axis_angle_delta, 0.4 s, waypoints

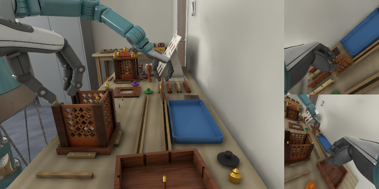R 421 -207 1059, 3 36 -93, 74 62 26, 16, tips 15 31 125, 24 63 125, 6 63 126. L 609 330 927, 5 0 -100, -100 -1 -5, 17, tips 15 -31 124, 24 -63 125, 7 -62 126. Base. Camera 590 -494 1153, -9 94 -34, 100 8 -5

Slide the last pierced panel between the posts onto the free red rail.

right position: 0.0 0.0 0.0; gripper: 1.6; thumb: 0.0 0.0 0.0; index: 0.0 0.0 0.0; middle: 0.0 0.0 0.0
left position: 0.0 0.0 -0.1; rotation: 0.03 0.09 1.00 0.5; gripper: 1.0; thumb: 0.0 -0.6 0.0; index: 0.0 0.5 0.0; middle: 0.0 0.6 0.0
base: 0.0 0.0 0.0
